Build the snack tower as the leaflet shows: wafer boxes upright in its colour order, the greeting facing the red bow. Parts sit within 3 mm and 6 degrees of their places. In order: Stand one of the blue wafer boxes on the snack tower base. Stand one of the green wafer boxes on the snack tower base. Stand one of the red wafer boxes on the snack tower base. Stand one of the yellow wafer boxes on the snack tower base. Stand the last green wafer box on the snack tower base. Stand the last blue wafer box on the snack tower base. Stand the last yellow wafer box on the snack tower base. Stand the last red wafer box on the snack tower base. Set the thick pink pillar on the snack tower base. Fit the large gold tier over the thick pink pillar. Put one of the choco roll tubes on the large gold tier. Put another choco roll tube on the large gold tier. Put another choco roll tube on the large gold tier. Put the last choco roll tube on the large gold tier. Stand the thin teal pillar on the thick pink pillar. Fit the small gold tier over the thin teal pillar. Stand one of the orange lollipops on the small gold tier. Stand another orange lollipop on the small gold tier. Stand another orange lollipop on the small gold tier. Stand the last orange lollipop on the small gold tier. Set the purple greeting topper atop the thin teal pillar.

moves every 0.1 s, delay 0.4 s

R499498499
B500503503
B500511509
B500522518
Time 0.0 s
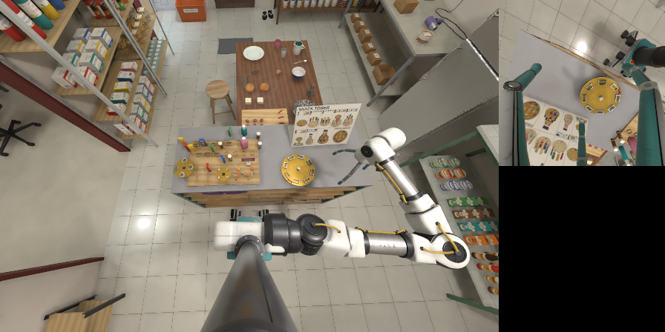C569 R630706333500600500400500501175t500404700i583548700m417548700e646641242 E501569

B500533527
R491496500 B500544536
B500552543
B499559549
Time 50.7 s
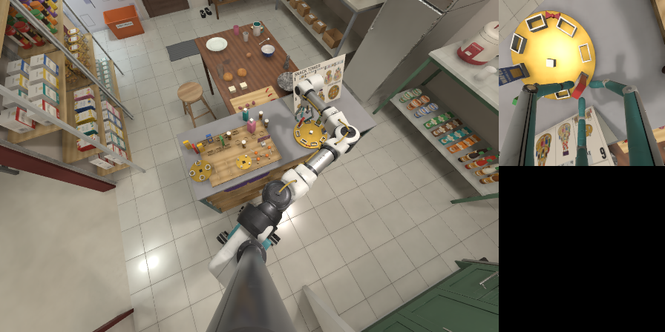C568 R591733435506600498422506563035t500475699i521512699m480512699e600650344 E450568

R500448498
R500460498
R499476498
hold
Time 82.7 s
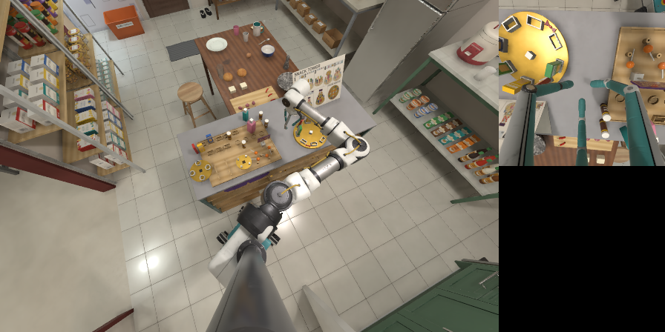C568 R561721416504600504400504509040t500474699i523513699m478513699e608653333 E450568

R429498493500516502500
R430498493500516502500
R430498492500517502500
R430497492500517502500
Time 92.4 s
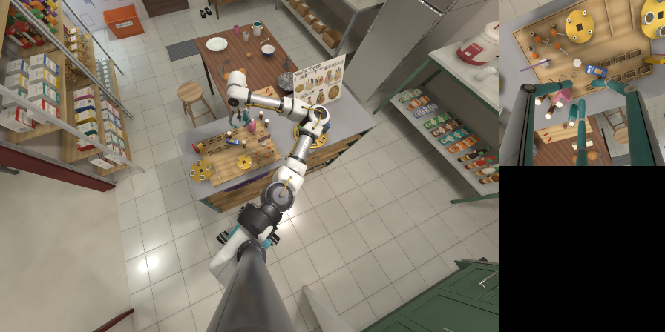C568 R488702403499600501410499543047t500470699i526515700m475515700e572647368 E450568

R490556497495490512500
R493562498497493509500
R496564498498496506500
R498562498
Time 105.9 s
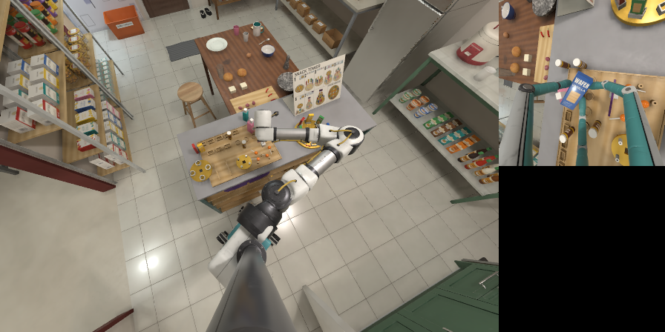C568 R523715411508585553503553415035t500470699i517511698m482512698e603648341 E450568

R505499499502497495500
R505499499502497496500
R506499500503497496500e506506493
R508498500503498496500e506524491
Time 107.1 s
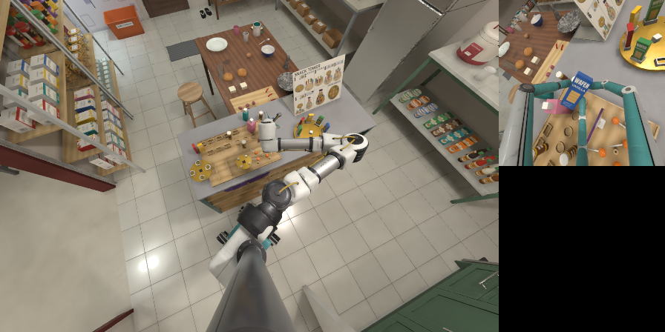C568 R534714413517572567534559427035t500470699i517511698m482512698e607652335 E450568

R521501500508490480500e512470489
R523501501508490480500e510465491
R522500501508490479500t500514497i501491499e508463494
R522500501507491479500e506467495
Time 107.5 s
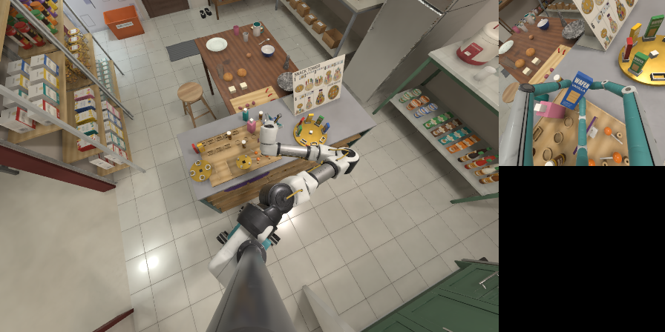C568 R538715414520567572547558434035t500470699i517511698m482512698e608671328 E450568

R522500501507492478500
R522501502507492478500
R522502502507493478500e499475504
R523502502507494478500e496475508
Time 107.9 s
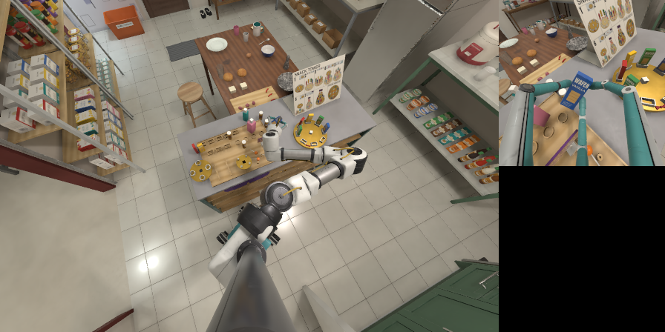C568 R546715415525554580567550445035t500470699i517511698m482512698e612661326 E450568

R522504502507494477500e493474514
R522512502506495477500e488481521
R522526502506496477500e479486536
R520541502505497480500e470497547
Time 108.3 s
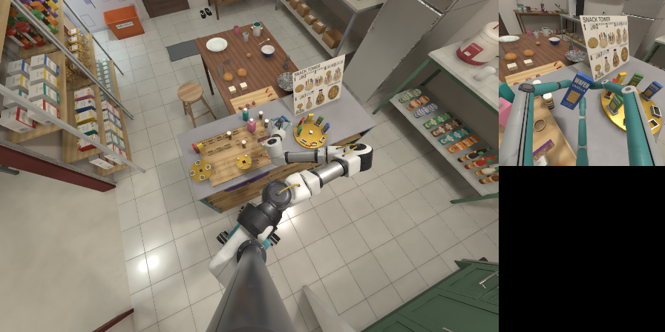C568 R554714416529541587583535456035t500470699i518511698m482512698e612652326 E450568

R515554502504498485500e460509556
R509557501502499490500e458519552
R504549499e464522541
R501536498e475521528
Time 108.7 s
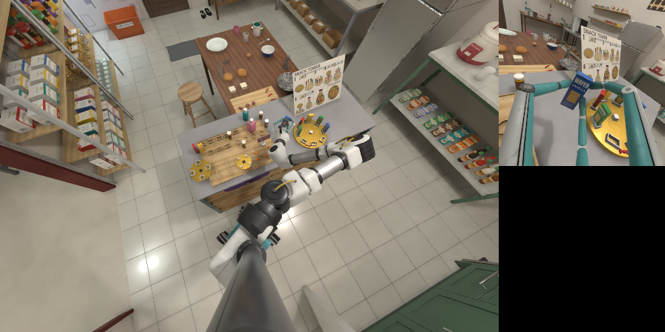C568 R562717418532526591592515463035t500470699i518511698m482512698e608645333 E450568

R500520498500501499500e486512514
R500508498e494506506
Re499501501
hold
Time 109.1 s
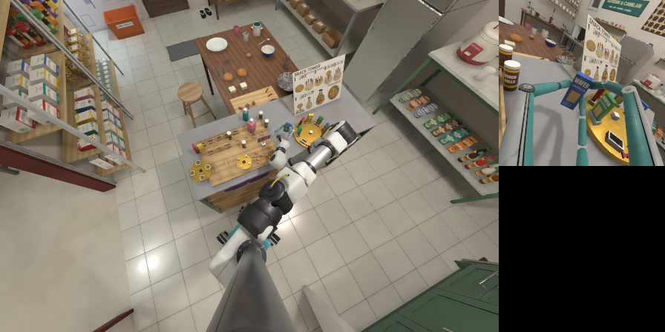C568 R566735418533517593594502466035t500470699i518511698m482512698e595649349 E450568

hold
R500503499499500501500
R500507499
R500510499
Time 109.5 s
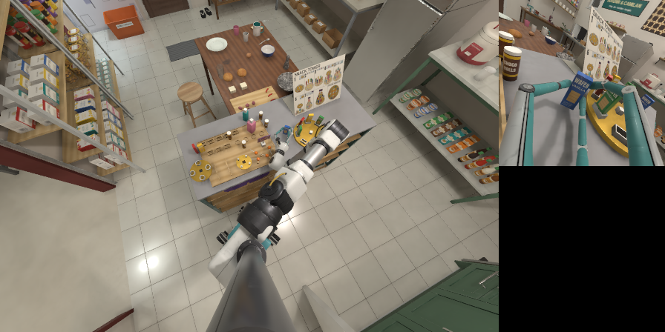C568 R567740418534517592594502465035t500470699i518511698m482512698e592652353 E450568

R500510499
R500506499
hold
hold
hold
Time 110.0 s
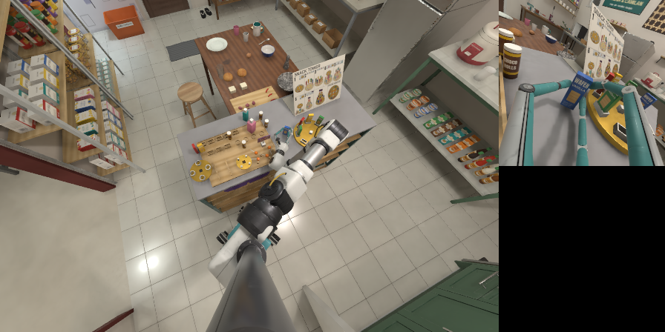C568 R567742418534518592594502465035t500470699i518511698m482512698e591653354 E450568

hold
hold
R499499500
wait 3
Rt500511498i500494499m501494499
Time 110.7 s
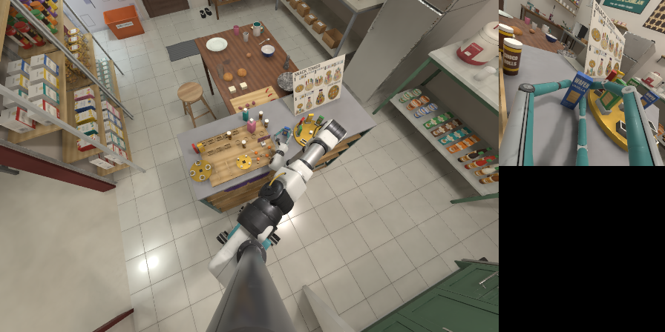C568 R567744418534518592594502465035t500470699i518511698m482512698e590654355 E450568

Rt500504500i500498500m500497500
Rt500499500i501500500m499500500
Rt500499500i501501500m498500500
Rt500499499i502501500m498501500
Rt500498500i503501500m497501500
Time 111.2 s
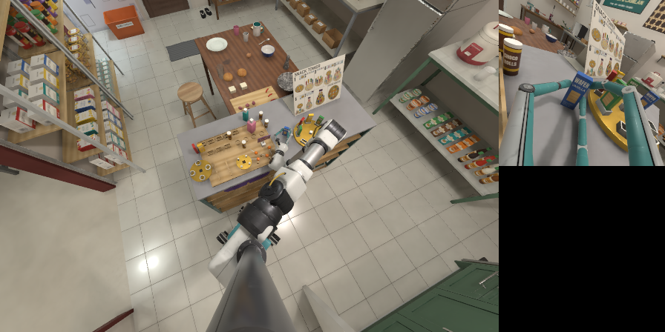C568 R567744419534518592594502465035t500470699i518511698m483512698e590654355 E450568

Rt500495500i507503500m492503500
Rt500494500i509504500m490504500
Rt500498500i508504501m492503501
Rt500502500
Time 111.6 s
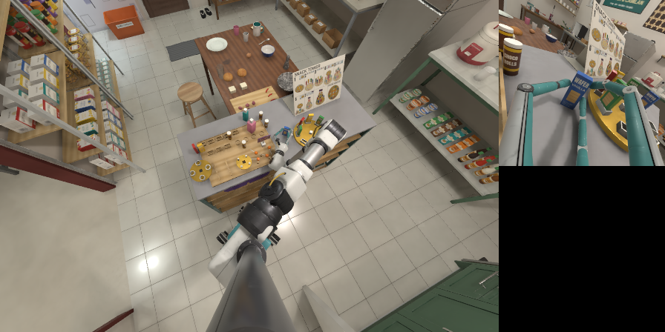C568 R567744419534518592594502465040t500467699i519513699m481513699e590654355 E450568

Rt500503500
Ri501500500
hold
hold
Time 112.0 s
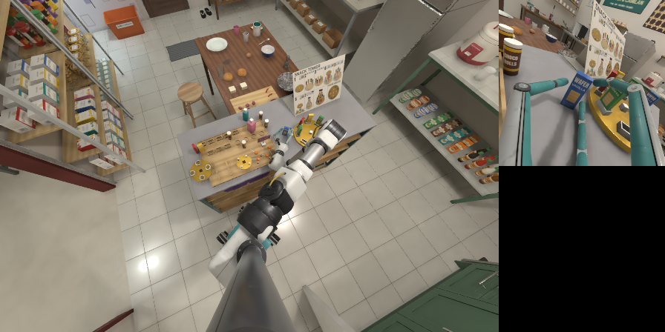C568 R567744419534518592594502465057t500463699i529517699m470517699e590654355 E450568

R496495487
R492489477t500502500i498498500m502498500
R491472475499500503500t500505500i496497500m504497500
R492458480498501506500i496498500m504498500
R496455490496503512500t500505500i496498500m504498500
R498463497494504517500t500505500i496498500m504498500
R499476502492505520500t500504499i494497499m505497499
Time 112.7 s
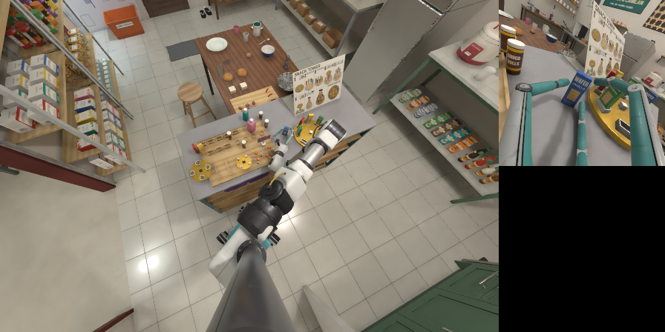C568 R566743416534518592594502465056t500465699i530517699m471517699e590654354 E450568

R500485503491505522500t500501500i499499500m501499500
R500490503491506522500
R500493504491507521500t500500501
R500494504491508521500
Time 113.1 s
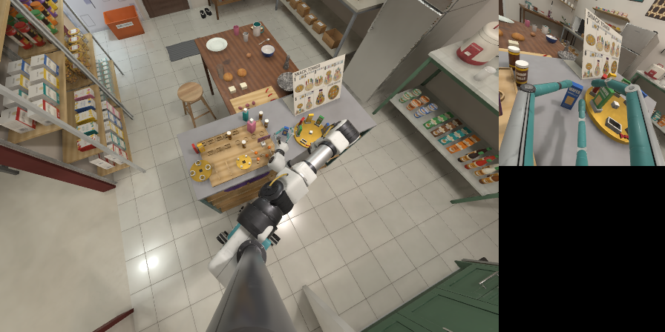C568 R564731411534526590592511462043t500472699i524514699m476514699e598644346 E450568

R500494505491509521500
R500493504491510520500
R500494504490510520500
R500494504490511519500
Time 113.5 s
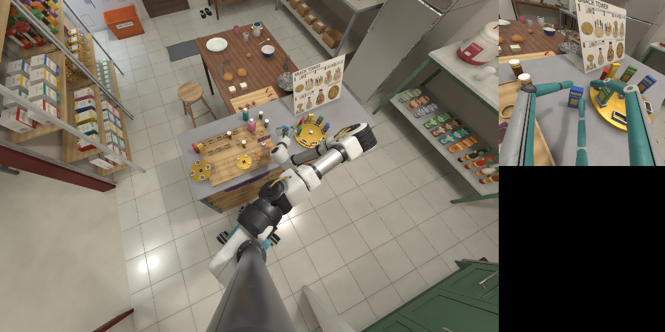C568 R564728412531544584584529454040t500473699i523513699m477513699e605635335 E450568

R500494505490511519500
R500494505490512518500
R501494505490513518500e504499489
R501495505489514517500e503501494
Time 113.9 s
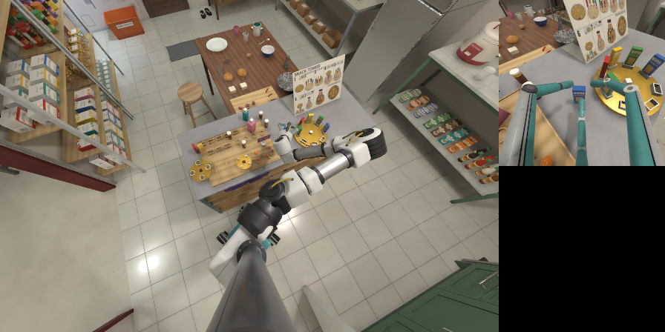C568 R564728414528560575569541441040t500474700i523513699m477513699e609631327 E450568

R501495505489514516500e502503497
R500495505488515515500
R500495506488515515500
R499495506488516514500
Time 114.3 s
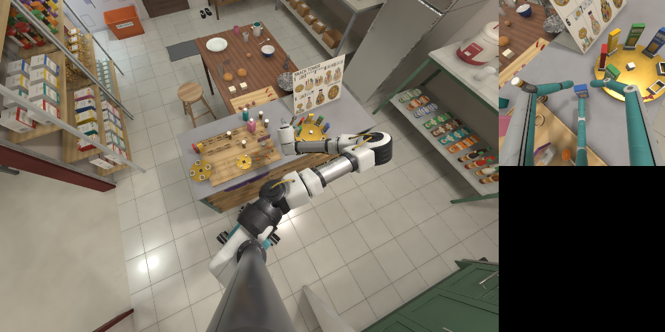C568 R564727415523574563551546427040t500474700i523513699m477513699e611628322 E450568

R500495506488516514500
R500495505488517513500
R501496505487517512500e496509513
R500496505487517511500e494512517
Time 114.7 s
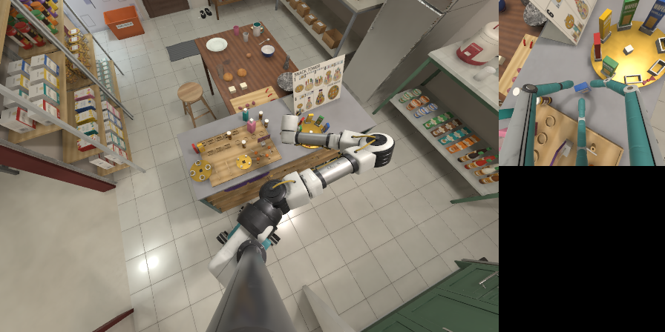C568 R564727416518585549529543414040t500474700i523513699m477513699e611629321 E450568

R501496506486517510500e493513519
R500496505486518510500e491512521
R500496506486518509500e490512522
R500498505486518508500
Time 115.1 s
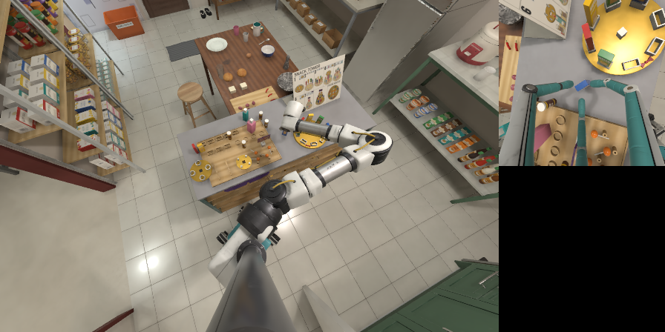C568 R564727417512593533505533406040t500474700i523513699m477513699e610630324 E450568

R500500505487517507500
R500505504489514505500
R500508502492510503500
R500507500
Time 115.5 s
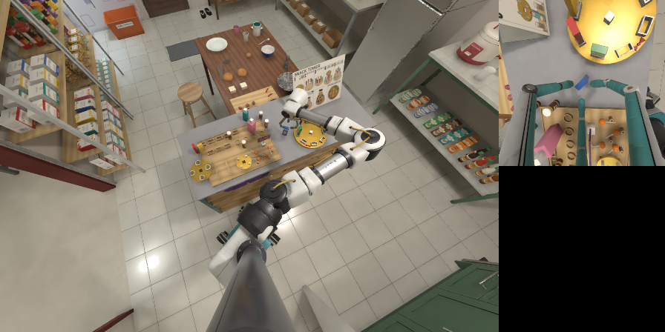C568 R564726418507598518485519403040t500474700i523513699m477513699e608634330 E450568

hold
hold
R500499498500500500500
hold
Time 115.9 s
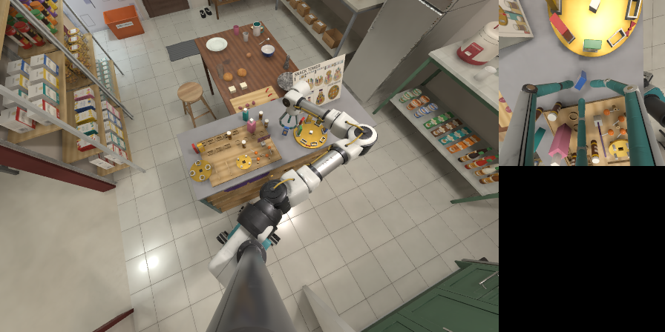C568 R564727419500600502465502406040t500474700i523513699m477513699e605637336 E450568

hold
R499506499
R499513499500499500500
R499519499
R500520499
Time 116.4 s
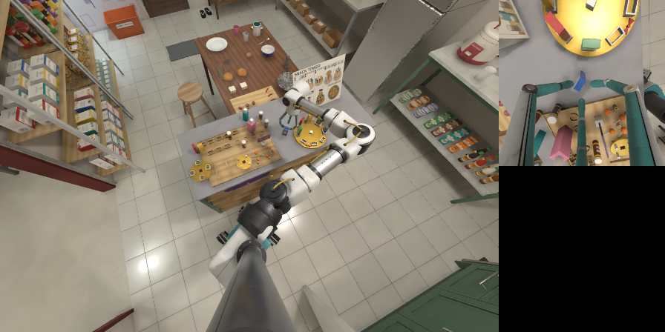C568 R564729419500600500463500407040t500474700i523513699m477513699e604637337 E450568

R500519499
R500516498
R500510499
R500505499
